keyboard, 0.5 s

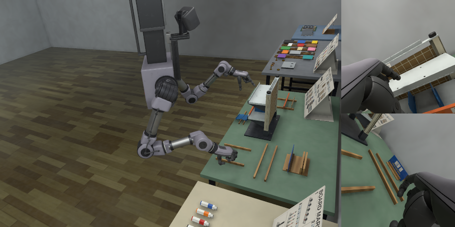R 231 1010 1175, 27 96 -11, 96 -25 13, 30, tips 16 16 108, 24 77 110, 5 43 74, -11 40 66, -27 38 59. L 464 808 1738, 34 91 -22, -88 40 26, 60, tips 15 5 125, 25 -97 127, 5 -44 74, -11 -40 65, -27 -37 59. Base. Camera 1095, -5 49 87, 99 10 0

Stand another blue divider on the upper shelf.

R> x1 L> a24 f48 w30 k9 q18 j4 thumb 0 4 -1 index 0 -1 -1 little 0 0 1
